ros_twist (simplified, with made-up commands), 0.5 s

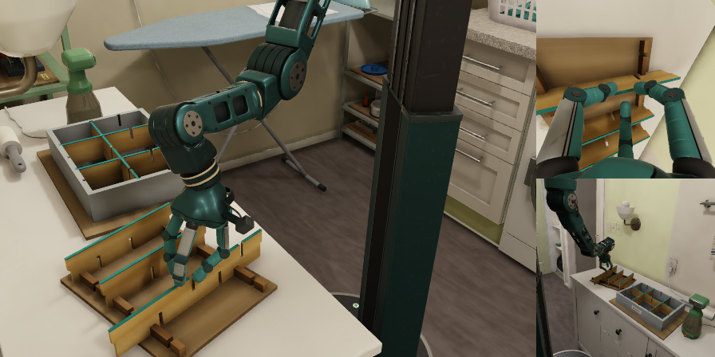R 376 419 89, 29 29 -91, 91 21 36, 29, tips 0 -23 152, 20 11 152, -20 11 153. Base. Camera 289 1136 689, -6 -86 -51, -100 7 0

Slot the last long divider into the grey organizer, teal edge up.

twist: {linear: {x: 0.002, y: 0.001, z: -0.050}, angular: {x: 0.00, y: 0.00, z: 0.00}}
gripper: {position: 0.009}
thumb: {thumb_x: 0.000, thumb_y: 0.012, thumb_z: 0.000}
index: {index_x: -0.011, index_y: -0.007, index_z: 0.000}
middle: {middle_x: 0.009, middle_y: -0.005, middle_z: 0.000}
cmd_vel: {linear: {x: 0.000, y: 0.000}, angular: {z: 0.000}}
